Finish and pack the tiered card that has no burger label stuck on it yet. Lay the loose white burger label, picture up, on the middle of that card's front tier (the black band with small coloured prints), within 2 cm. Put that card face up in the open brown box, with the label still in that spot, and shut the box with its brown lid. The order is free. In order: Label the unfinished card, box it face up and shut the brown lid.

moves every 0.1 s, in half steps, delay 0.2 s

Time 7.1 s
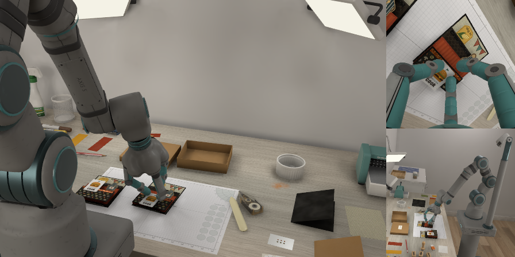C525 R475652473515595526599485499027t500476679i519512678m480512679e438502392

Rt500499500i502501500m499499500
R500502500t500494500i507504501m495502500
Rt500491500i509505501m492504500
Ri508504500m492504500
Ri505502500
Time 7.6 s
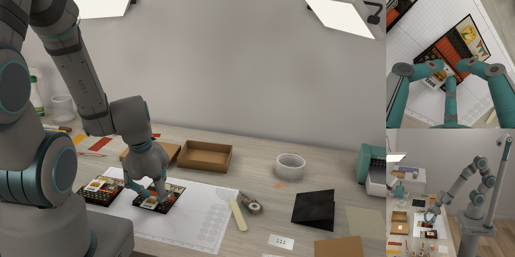C525 R475654473514595527599485503029t500475679i520512678m479512679e438502394

Ri502501500m498501500
hold
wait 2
R501488498498498501500t500488500i511506500m489506500
R499478498495498503500t500483500i515509500m485508500
R497484495490498506500
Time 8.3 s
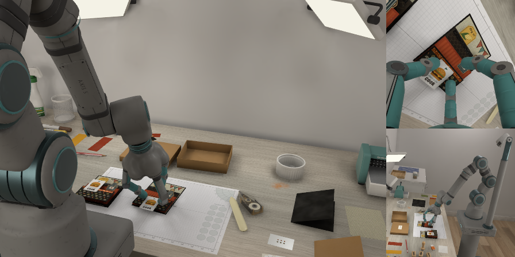C525 R475654473514595527599485503045t500467679i528516679m471516679e438502394

R496496491484496506500m493504500
R497500489479492509500
R495500486477492510500
R493500488477492510500
R495502488479494509500
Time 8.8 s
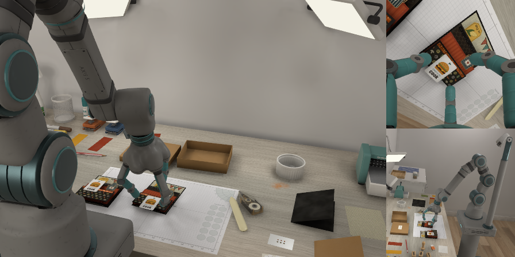C525 R474651471508598517599491508079t500451679i543525679m457524679e439498399

R496502491483496508500
R497500495490498506500
R501500498495498503500
R501500498
hold
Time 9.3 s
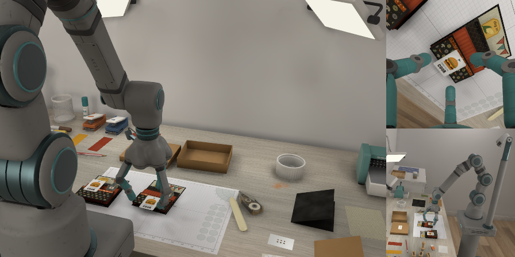C525 R472652468500600501599500514080t500451679i543525679m457525679e441499406

hold
R498510501501500498500
R498522501
R498522499
R500514500
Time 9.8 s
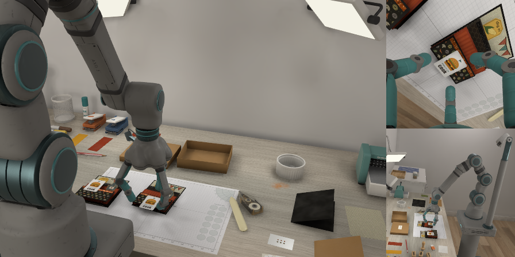C525 R472653467500600500599500515080t500451679i543525679m457525679e441499407

R500508500
hold
hold
Rt500506500i495497500m505498500
Rt500512500i490494500m510495500
Rt500512500i490494500m510494500
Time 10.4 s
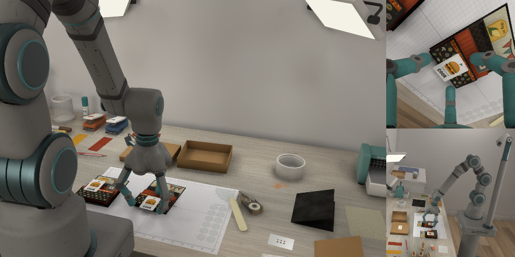C525 R472656467500600500599500515080t500451679i543525679m457525679e442501410

Rt500512500i490494500m510494500
Rt500505500i491495500m510494500
Rt500505500i496498500m504498500
Rt500505500i500500499m505498500
Rt500504499i495497498m505499498
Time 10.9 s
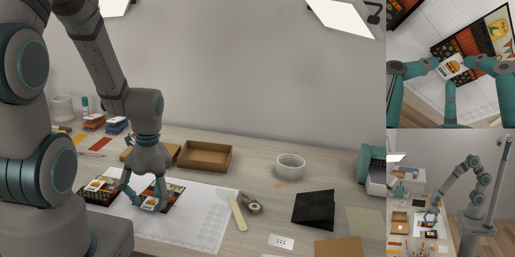C525 R472656467500600500599500515051t500466679i532518679m469517679e442501410

Rt500504498i492495497m506497497
hold
hold
hold
hold
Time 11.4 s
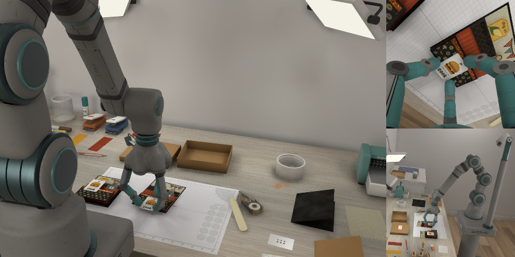C525 R472656468500600500599500515048t500468679i533518679m471515679e442501409

R500490500
R500476500498502499500
R501464504
R502456507500504500500
R505444514500508500500
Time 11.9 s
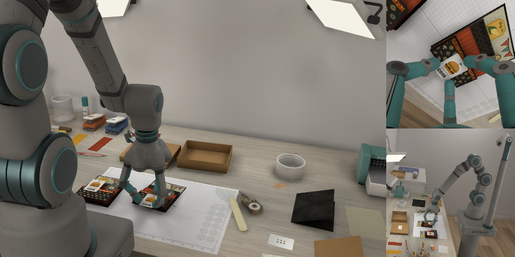C525 R472653467500600500599500514048t500468678i532518679m471514678e441500408

R507438520500512500500
R514450535500520500500
R519470544498528499500
R522486551498532499500
R521496555501532498500
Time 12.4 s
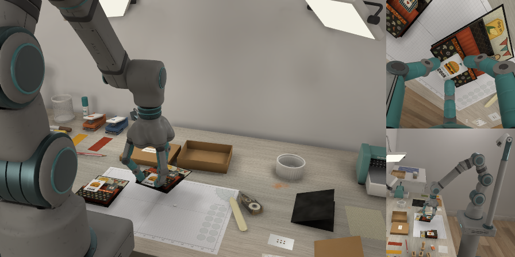C525 R475639474501600500600499501048t500468678i532518680m471514678e440497401

R520500557501534498500
R522500558501534498500
R522500556502534499500
R521500555502534499500
R522500556502534499500
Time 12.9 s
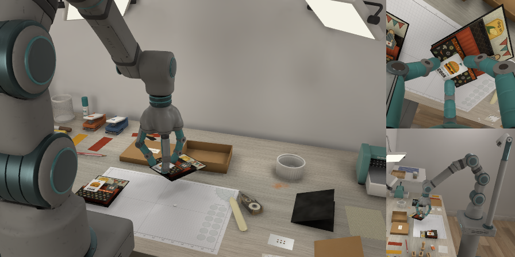C525 R481638489502600499595498469048t500468678i532518680m471514678e443500413

R522500556501532498500
R521498555500532500500
R521498555502534501500
R522500556502534499500
R522500556502534499500
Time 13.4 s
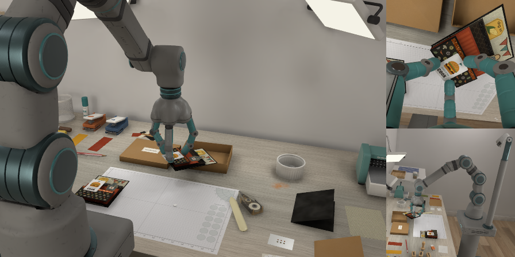C525 R487638504502600499581498441048t500468678i532518680m471514678e447505425

R522498556501534498500
R521500555501534498500
R521500555502532499500
R521500555502532499500
R520504551501530498500
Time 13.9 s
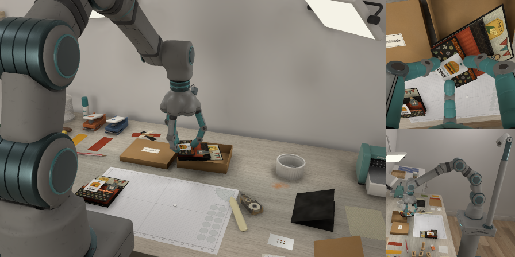C525 R493638519502600499557497418048t500468678i532518680m471514678e450512436

R519508546501526498500
R516510541502522499500
R513516537502518501500
R511514528500512500500
R507510519501508498500
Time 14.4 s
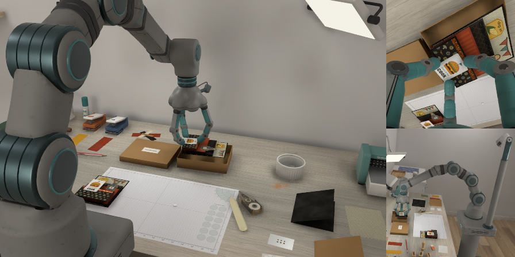C525 R498640532503600499535498406048t500468678i532518680m471514678e453521446

R504504509502504499500
hold
hold
hold
hold
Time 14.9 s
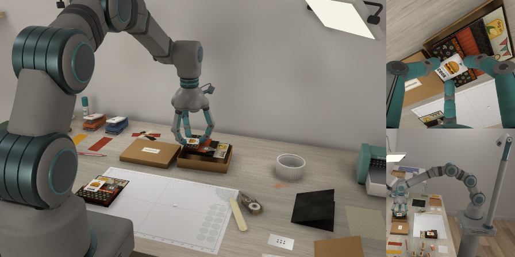C525 R499642536503600499530498404048t500468678i532518680m471514678e455525450

R499514496500498500500
R500530494502496501500
R502536494
R504532499
R502528499
R502524499
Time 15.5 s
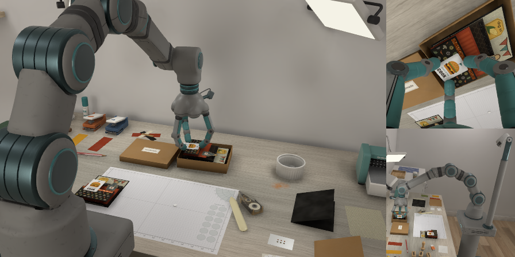C525 R499647535503600500531499405048t500468678i532518680m471514678e455526450

R500518500
R500516500
R500510500
hold
hold
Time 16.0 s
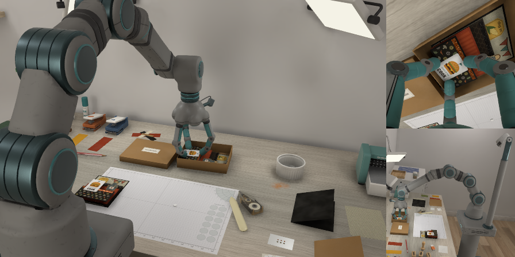C525 R500654535503600500531499405048t500468678i532518680m471514678e456529452

Rt500502499i492496497
Rt500500499i495497498m502501499
Rt500495500i499500499m497504500
Rt500492501i502502500m494506501
Rt500492501i503502500m493506501
Rt500495501i504502500m494505501
Rt500498500i502501500
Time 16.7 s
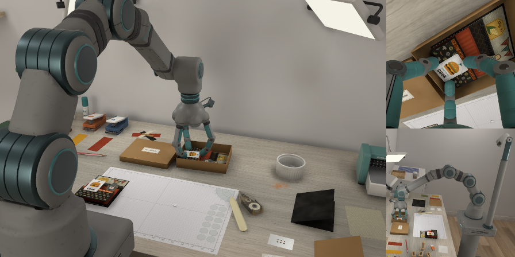C525 R500654535503600500531499405053t500464678i532519679m469517678e456529452

Rm497502500
R500498500t500495500i505503500m493504500
R500496500t500494500m493504500
R500492500m496502500
R500488500t500495500i504502500m497501500
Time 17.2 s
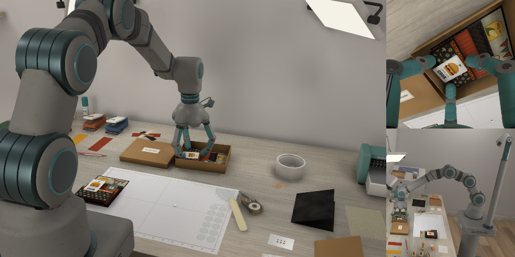C525 R500654535503600500531499405066t500458679i536521679m462522679e456529452

R500482500t500494500i505503500m497501500
R500472500t500483500i515508500m487507500
R500462500t500474500i523513500m478513500
R500454500t500470500i530517500m471517500
R500450500t500475499i526515499m474515499
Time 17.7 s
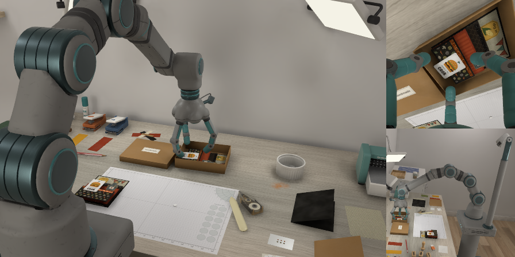C525 R500650535503600500531499405087t500446679i546526679m454527679e455527451

R500456500t500483500m484509499
R500470500498500499500t500489500
R500484500t500494500
hold
Rt500501500
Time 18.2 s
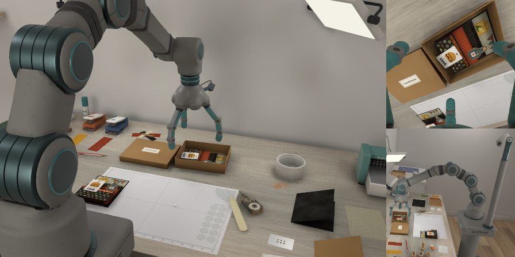C525 R500639535503600500531499405162t500409679i579545679m421545679e455522448

hold
Rt500496500i505503500m495503500
R494498500503496503500t500492500i508505500m491505500
R485494502507492506500t500492500i507504500
R474490503512486509500
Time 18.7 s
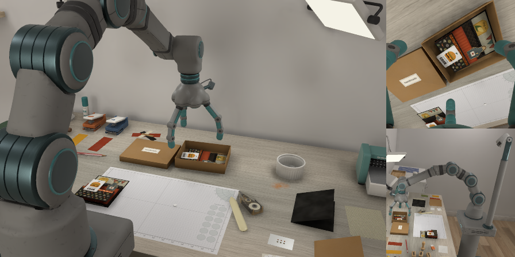C525 R500638535503600500532499405170t500405679i582547679m418547679e454522448

R468488504515482514500
R463486507518478517500
R459488508518476517500
R457490507518476519500
R457492505518476519500
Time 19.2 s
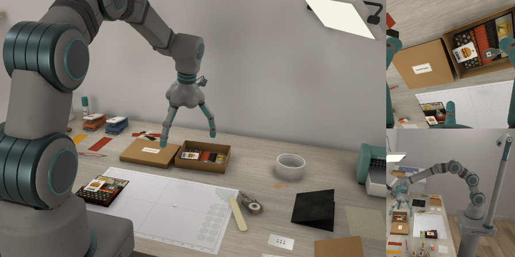C525 R491635537491599513546515412183t500399679i588550679m412551679e454518443

R457494507520476520500
R459498508520476520500
R459502506520478520500
R457506507518478519500
R457508507518476519500
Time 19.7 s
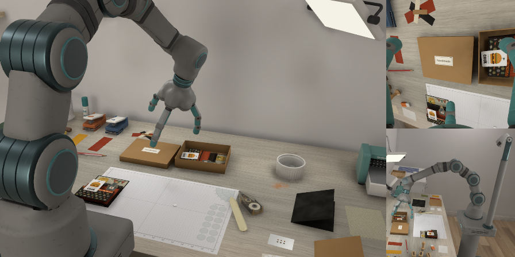C525 R478634539470592525560538430183t500399679i588550679m412551679e455516440

R459512508520476520500
R461514508520476520500
R459516508518476519500
R463516509516478519500
R469514506514482516500
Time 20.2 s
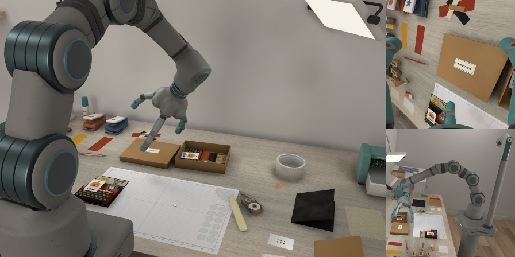C525 R466636542449580531565559453183t500399679i588550679m412551679e458520442

R476514504511488511500
R485510502508492508500
hold
R498500499
R498500499500500500500
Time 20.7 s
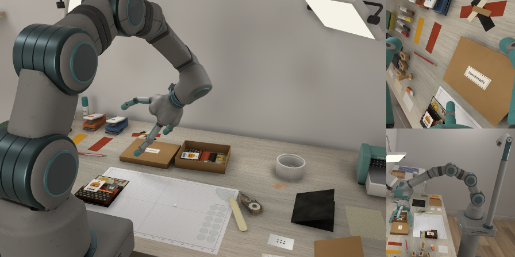C525 R459639543437571532563571468183t500399679i588550679m412551679e461526447

hold
R500502500
R500516500
R500532500
R500536500
R499530502
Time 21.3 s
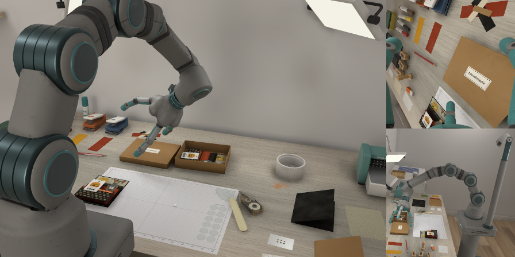C525 R459641543437571532563571468183t500399679i588550679m412551679e462527447

R500528500
R500524500
R500514500
hold
Rt500506500i494498500m506498500
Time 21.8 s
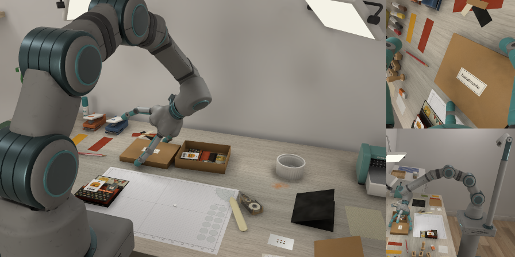C525 R459649543437571532563571468183t500399679i588550679m412551679e463532450

Rt500512500i489495500m511495500
Rt500511500i489495500m511495500
Rt500508500i490494500m510494500
Rt500505499i502501500m499501500
Rt500504499
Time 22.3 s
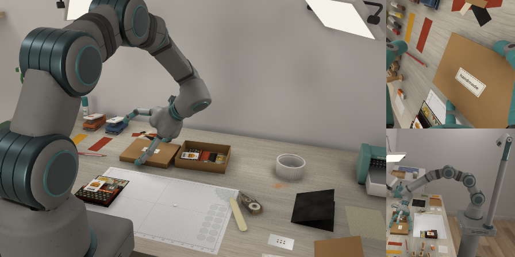C525 R458650543437571532563571468163t500409679i579546679m420546679e463532450

Rt500501500i497500501m503500501
Rt500496501i490495501m509495501
Rt500500502i486492502m514492502
Rt500502501i486493502m514493502
hold
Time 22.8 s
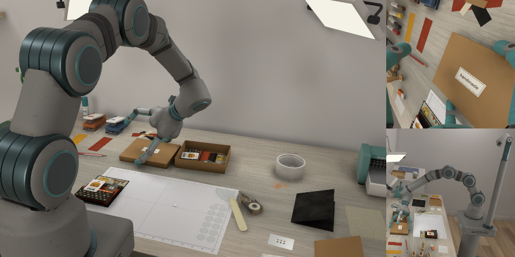C525 R458650543437571532563571468160t500413679i579545679m420545679e463532450

hold
hold
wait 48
R502484499
R506466500
R515446498501498498500
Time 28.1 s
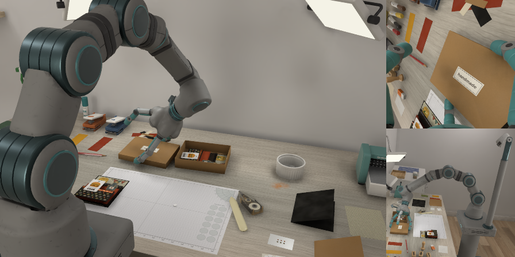C525 R458650543437571532563571468154t500415680i577541679m421541679e463532450

R526436495
R553438489501498496500
R577456481502496494500
R591474479502494494500
R597490478502494492500
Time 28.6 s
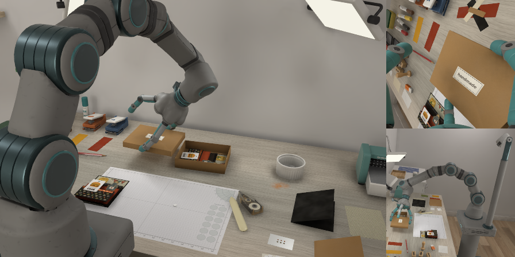C525 R465636542438572532565570469154t500415680i577541679m421541679e464525445

R599500479502494492500
R596502480502496494500
R584508481502496494500
R566512485
R544516489501498496500
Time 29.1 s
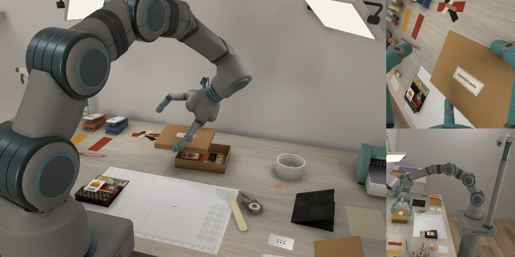C525 R491633536441575530570566474154t500415680i577541679m421541679e474528444

R529514493
R513508497
hold
hold
hold
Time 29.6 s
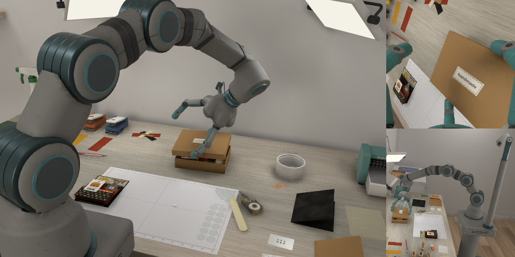C525 R503637533442576530572565476154t500415680i577541679m421541679e479533444

R500500500
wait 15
R500500500
R500504500498500499500
R498510501
R498512501
R498512499499500498500
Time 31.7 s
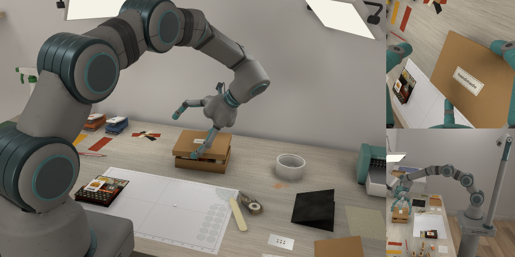C525 R503637533442576529573564475154t500415680i577541679m421541679e479533444

R498510499
R500508500
R504508501
R505506503
R507502506
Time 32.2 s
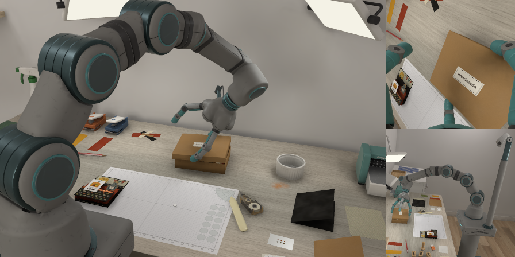C525 R503641533443577529573563475154t500415680i577541679m421541679e479534445

R509502505499500502500
R507502504
R505504503497500503500
R503502503497500503500
R502504501497500503500
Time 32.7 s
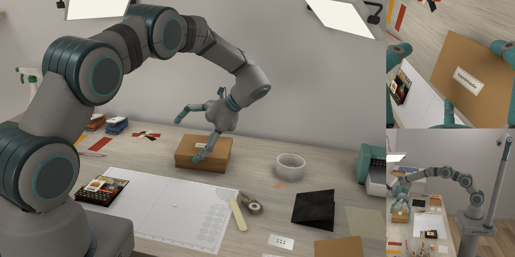C525 R504641534442577528573564475154t500415680i577541679m421541679e481537446

R502502501497500503500
R502504501497500505500
R501504502497500505500
R501504502497500503500
R502506501497500503500
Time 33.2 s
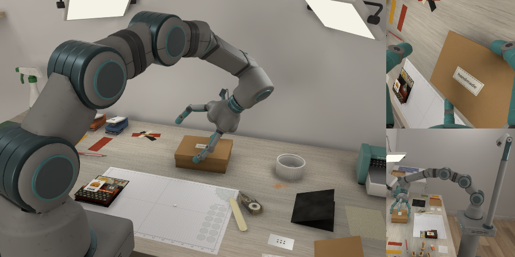C525 R505642535439575526570566473154t500415680i577541679m421541679e482541448

R502506501
R500510500
R498510499
R498510499
R500510500
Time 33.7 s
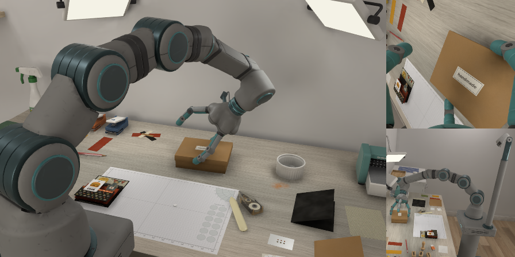C525 R505645535438574524569567472154t500415680i577541679m421541679e483544449

R500510500
R500508500
hold
R499502498
hold
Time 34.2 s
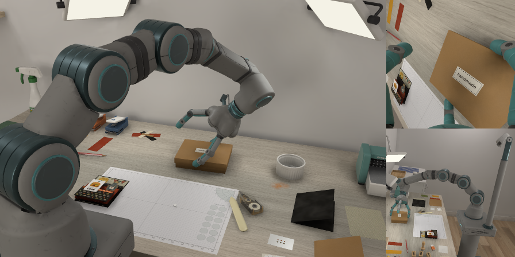C525 R505647535438574525569567472154t500415680i578539679m421540679e484545450

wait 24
Ri488498501
Rt500498500i491500502m509499502
Rt500492499i499504501m502504501
Rt500488499i506508500m495508500
Rt500489499i507509500m494508500
Ri506509499m495507499
Ri502504500m498503500
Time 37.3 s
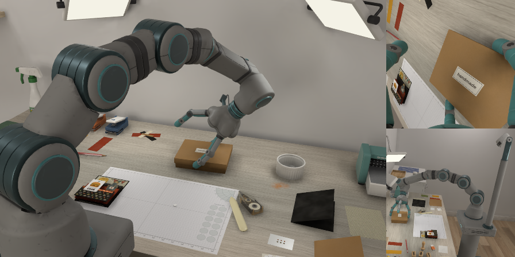C525 R505647534438574524569567472168t500406679i582544679m418546679e484545450

Ri500501500m500501500
Ri499499500
R500484500
R500466500t500496500i503501500m497501500
R499446496t500493500i507504500m494503500
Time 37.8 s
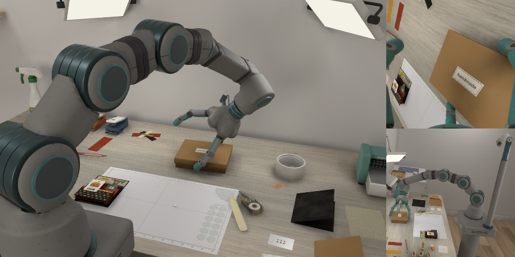C525 R505647534438574524569567471177t500402679i585549679m415550679e484545450

R495432488m494503500
R488420474t500497500
R482416460
R479424453
R481436456
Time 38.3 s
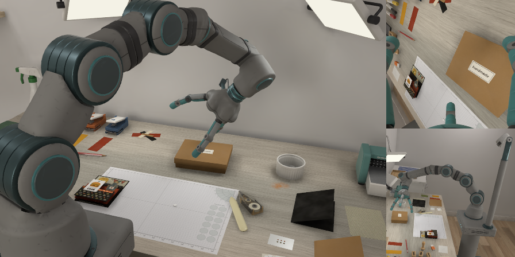C525 R503630530438574525569567471184t500394679i592553679m408553679e481534445

R485454465
R490468477
R493484488
hold
hold
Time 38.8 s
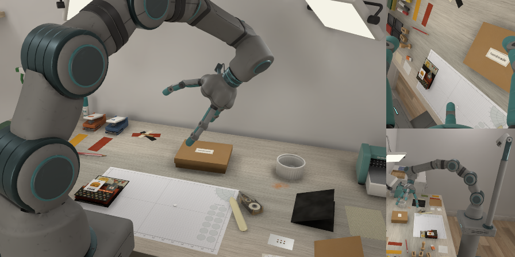C525 R499616521438574525569567472184t500394679i592553679m408553679e475520435

R500500500
hold
hold
hold
hold
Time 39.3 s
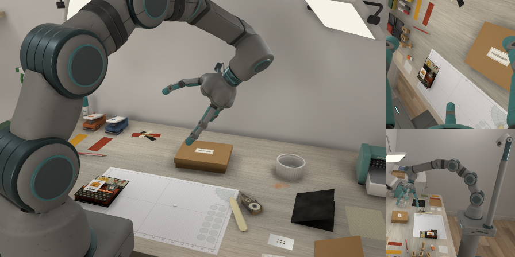C525 R499616521438574524569567472184t500394679i592553679m408553679e475520435

hold
hold
hold
hold
hold
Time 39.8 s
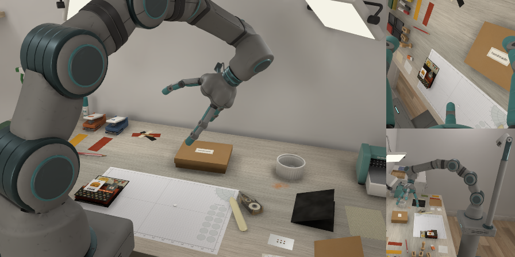C525 R499616521438574524569567472184t500394679i592553679m408553679e475520435

done
